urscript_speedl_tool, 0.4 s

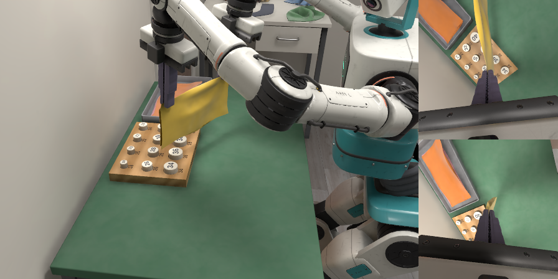R 41 428 966, -19 98 6, 74 18 -65, 2. L -96 427 812, -8 98 18, 73 18 -65, 2. Base. Camera 1468, 0 55 83, 100 0 0

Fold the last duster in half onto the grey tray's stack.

speedl(in_tool([0.043, -0.092, 0.016, 0.09, -0.04, -0.18]), a=5) # right
rq_move(255) # right
speedl(in_tool([0.041, -0.056, 0.015, 0.12, -0.04, -0.17]), a=5) # left
rq_move(251) # left
set_base([0.000, 0.000, 0.000])
